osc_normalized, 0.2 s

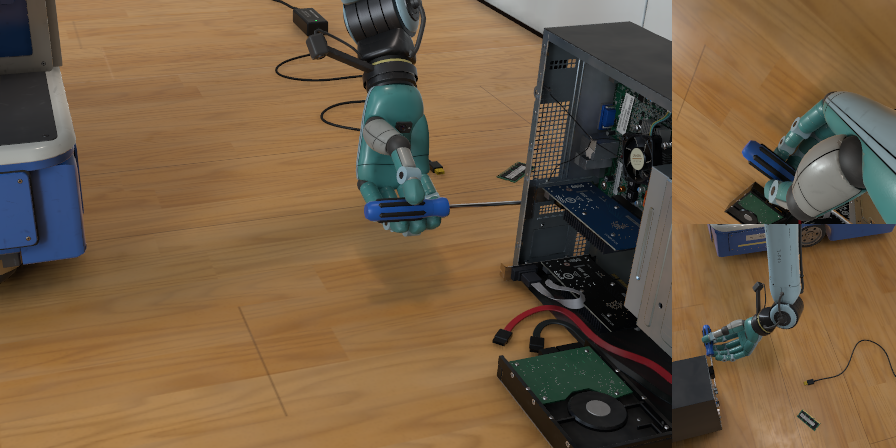R 434 619 100, 98 -2 -18, -18 -13 -98, 18, tips 18 38 148, 25 75 149, 4 73 149, -15 72 144, -33 70 130. Camera 1283 236 573, -83 29 -47, 32 95 3

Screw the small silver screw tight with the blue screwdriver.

[0.009, 0.001, -0.047, 0.079, -0.086, 0.015, 0.95, 0.000, 0.000, 0.000, 0.000, 0.000, 0.000, 0.000, 0.000, 0.000, 0.000, 0.000, 0.000, 0.000, 0.000, 0.000]
